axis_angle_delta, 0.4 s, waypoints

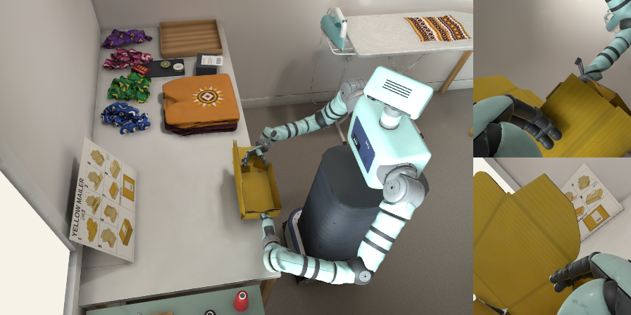R 473 -114 75, 4 100 5, 100 -4 4, 77, tips 17 -7 104, 18 85 106, 7 80 106. L 495 174 96, 2 -54 -84, -2 84 -54, 32, tips 12 -17 104, 18 -61 105, 4 -61 106. Base. Camera 754 755 1368, -13 -57 -81, -99 16 4

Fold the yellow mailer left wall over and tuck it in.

right position: 0.5 -0.2 -0.8; rotation: -0.64 -0.68 0.35 1.1; gripper: 5.2; thumb: -0.3 1.2 0.2; index: 0.0 -1.7 0.0; middle: -0.4 -1.1 -0.1
left position: 0.5 -3.7 1.3; rotation: 0.87 0.03 -0.48 8.8; gripper: 3.2; thumb: 0.0 0.0 0.0; index: 0.0 0.0 0.0; middle: -0.1 0.0 -0.1
base: 0.0 0.0 0.0
